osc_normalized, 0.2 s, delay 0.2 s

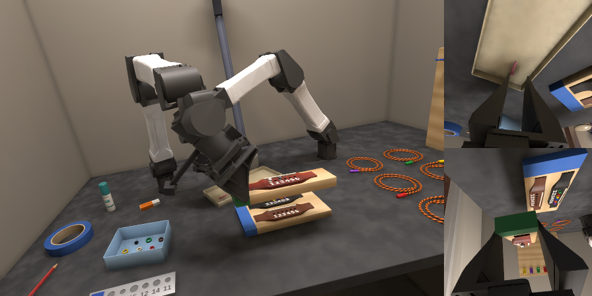R 409 -95 935, -1 63 -78, -100 -6 -3, 54. L 195 -107 844, 13 -15 -98, 79 61 1, 25. Camera 846 -154 1194, -94 8 -33, 14 98 -15

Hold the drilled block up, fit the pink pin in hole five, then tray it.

[-0.101, -0.025, 0.150, 0.013, -0.044, -0.020, -0.16, 0.012, -0.029, 0.001, -0.010, -0.007, -0.028, 0.33]
